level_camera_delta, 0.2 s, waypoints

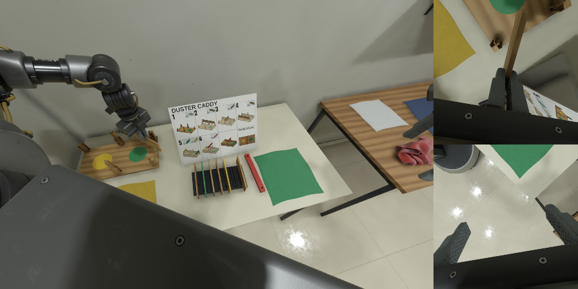R 465 311 195, 0 100 0, 35 0 94, 110. L -308 537 416, 1 100 0, 51 0 86, 5. Head 20 55. Camera 752, 0 82 57, 100 0 0

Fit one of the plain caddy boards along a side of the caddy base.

R501501499 L450500510500485501495
